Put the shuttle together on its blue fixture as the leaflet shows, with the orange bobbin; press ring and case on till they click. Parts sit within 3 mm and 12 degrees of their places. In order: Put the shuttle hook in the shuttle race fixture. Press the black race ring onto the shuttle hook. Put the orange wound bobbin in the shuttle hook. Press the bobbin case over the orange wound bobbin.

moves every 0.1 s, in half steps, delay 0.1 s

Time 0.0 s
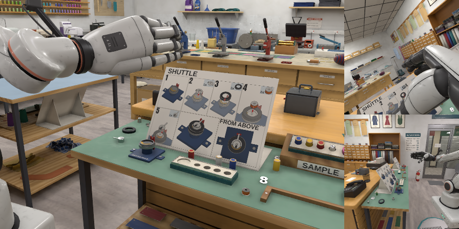C517 R481517435512527596592460499137t521485675i530648677m506649678r482650673l460647646e348496404

hold
Ri499500500m500498500
Ri497500500m500473498r500485502l500497502
Ri494500500m501437479r501441491l502469509
Ri493500499m502423446r502417458l509424494
Rm503446439r503431425l510414454
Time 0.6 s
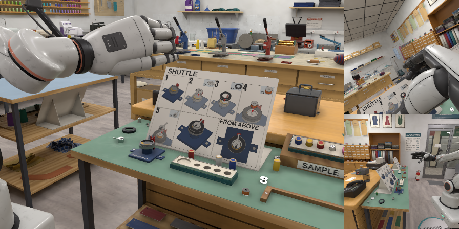C517 R481517435512527596592460499118t521484675i525648677m506599666r483606670l462625654e348496404

Rm502478458r502469435l506447436
Rm501496484l501487452
Rm500499491r501500492l499502479
Ri500501500r501500497l501501493
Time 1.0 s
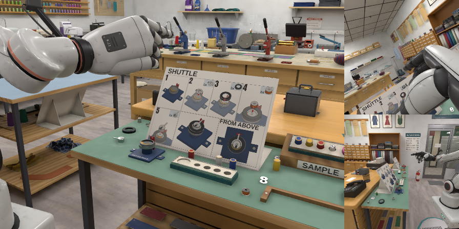C517 R481517435513527596592460499097t521484675i522643678m509562611r485557596l469555591e348496404

R517500494499500504500t500506501i500496500l501500496
R541500483496498512500t500511501i500490500
R566506475494496517500t500513501i500488500m500500499
R582512473493492523500t500513500i500489499
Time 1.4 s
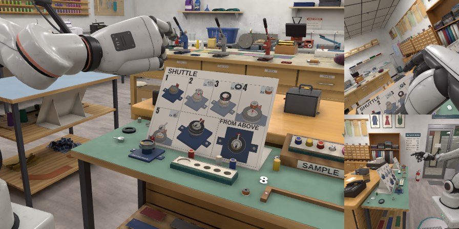C517 R487517432510529595594466501084t522493676i522635678m508562606r486557594l469555585e353493403

R585518483490490527500t499512500i499488500
R579524495488486529500t499512500i499488500
R565526513486484526500t500513500i500487499
R550528531485484524500t500512500i500488494
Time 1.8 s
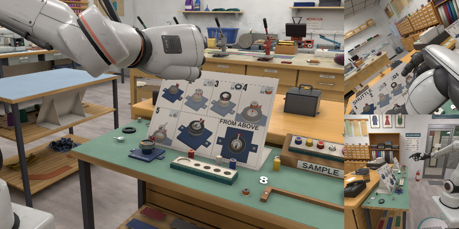C517 R503522429492537593598486513061t521509677i521620678m509562605r486557594l469555585e377484394

R536526547483482522500t501510499i501488485
R526526560479480519500t501509494i502488481
R515524571477480517500t500510486i502490486
R504522577478482515500t501508484i502490494
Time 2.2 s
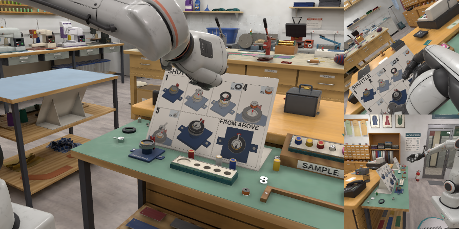C517 R510529440471546584595506530037t522523673i523601660m509562605r486557594l469555585e395482389

R493520584476482513500t499503491i501491499
R484516589476482511500t501506491i501488500
R477512592477484509500t502510494i501494499
R471512595475484507500t502511495i500494499
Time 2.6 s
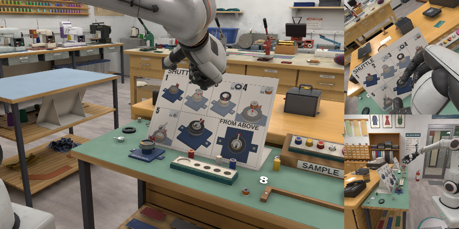C517 R508535457454555570588523541022t522532658i525589657m509561605r486557594l469555585e405483389

R463510596473484504500t501508499i500497500
R459508591476486501500t500507500
R453506593476488499500t500498500i500499500
R447506594476490497500t501504498i502493497m500500498r500501498l501501498
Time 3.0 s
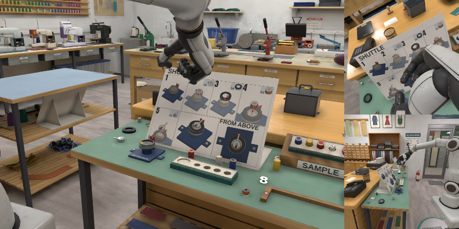C517 R500538477444565552582534546010t524543655i525586657m509561605r486557594l469555585e409483393

R441506593476490495500t500501500i500499500m500501501r500501500l501500499
R439504591476492495500t500506500
R440504589477494493500t500504499i499499499m500500501
R438504586479496489500t501509497i501492496m500500496r499500496l500501497
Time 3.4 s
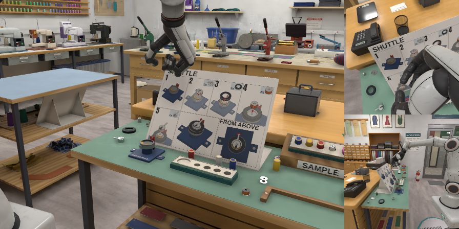C517 R487540497443575534580541544007t524546654i525585657m509562605r486557593l470555584e411484399

R436506584482498487500t501500500i500499499m500499500r499500500l500501500
R432508584482500485500t500499502i499503502m500500502l500500501
R434516584482502483500i499505502r500500503
R436518584484506482500m500501501
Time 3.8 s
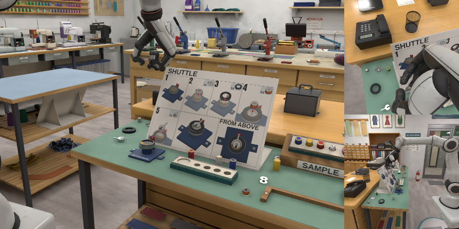C517 R474543515450584520583540538003t525548654i525584656m509561605r486557593l470556584e410485406

R441526581484508482500
R447534580487512480500
R460544573489514478500
R468552570489516476500
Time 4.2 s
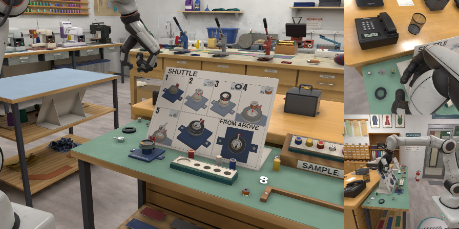C517 R463550533465593512591531527005t525548655i525585656m509562606r486557594l470556585e409488417

R483562562489518476500
R495572554491518477500
R508578544493518477500
R517582535493520477500
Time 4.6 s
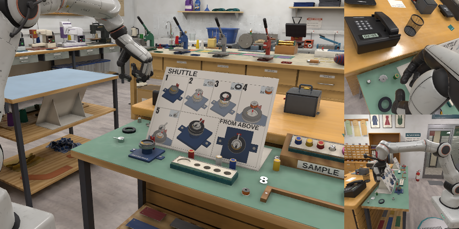C517 R461565546484598507598515512005t525548655i525585656m509562606r486557594l470556585e408494431

R525586526493520479500
R532590518493518479500
R533580511494514481500
R529568506496512485500
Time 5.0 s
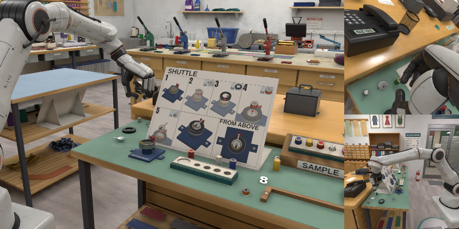C517 R468584551500600502600500498005t525548655i525585656m509562606r486557594l470556585e409503444

R524550501498510488500
R521538497497506492500
R513522496499504496500
R506508497500502498500
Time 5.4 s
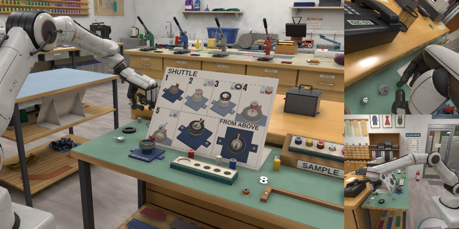C517 R473595552508600499599492492005t525548655i525585656m509562606r486557594l470556585e410509451

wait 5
R501498496
hold
hold
R500502498
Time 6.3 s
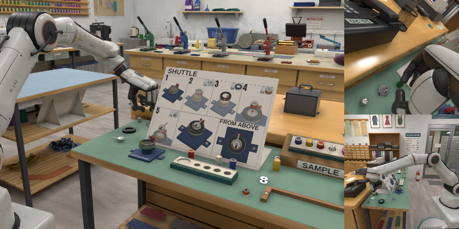C517 R474596551508600499599492492005t525548655i525585656m509562606r486557594l470556585e410509451

R505528509
R510552517
R508552513
R505534505
